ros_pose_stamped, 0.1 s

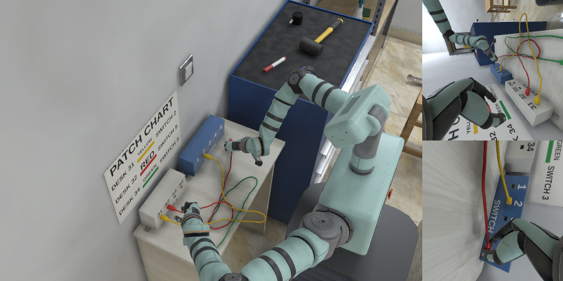R 544 -237 839, 40 -64 -65, 84 54 -1, 4, tips 13 27 105, 13 50 105, 6 37 55. L 487 249 1032, 76 -3 -65, 2 100 -3, 16, tips 13 -20 104, 13 -59 105, 5 -37 62. Camera 8 892 2310, 32 -57 -76, -88 -48 -1
right_pose: {position: {x: 0.5440, y: -0.2366, z: 0.8389}, orientation: {x: 0.436, y: 0.798, z: -0.202, w: 0.364}}
right_gripper: {position: 0.0040}
right_thumb: {thumb_x: 0.0128, thumb_y: 0.0273, thumb_z: 0.1045}
right_index: {index_x: 0.0132, index_y: 0.0505, index_z: 0.1055}
right_middle: {middle_x: 0.0057, middle_y: 0.0373, middle_z: 0.0551}
left_pose: {position: {x: 0.4871, y: 0.2487, z: 1.0325}, orientation: {x: 0.002, y: 0.909, z: -0.017, w: 0.417}}
left_gripper: {position: 0.0156}
left_thumb: {thumb_x: 0.0127, thumb_y: -0.0196, thumb_z: 0.1043}
left_index: {index_x: 0.0128, index_y: -0.0590, index_z: 0.1053}
left_middle: {middle_x: 0.0050, middle_y: -0.0367, middle_z: 0.0620}

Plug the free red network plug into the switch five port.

right_pose: {position: {x: 0.5386, y: -0.2414, z: 0.8474}, orientation: {x: 0.377, y: 0.829, z: -0.174, w: 0.376}}
right_gripper: {position: 0.0000}
right_thumb: {thumb_x: 0.0138, thumb_y: 0.0388, thumb_z: 0.1010}
right_index: {index_x: 0.0152, index_y: 0.0390, index_z: 0.1019}
right_middle: {middle_x: 0.0057, middle_y: 0.0377, middle_z: 0.0537}
left_pose: {position: {x: 0.4873, y: 0.2487, z: 1.0323}, orientation: {x: 0.002, y: 0.909, z: -0.017, w: 0.417}}
left_gripper: {position: 0.0153}
left_thumb: {thumb_x: 0.0128, thumb_y: -0.0188, thumb_z: 0.1043}
left_index: {index_x: 0.0123, index_y: -0.0587, index_z: 0.1052}
left_middle: {middle_x: 0.0048, middle_y: -0.0369, middle_z: 0.0618}
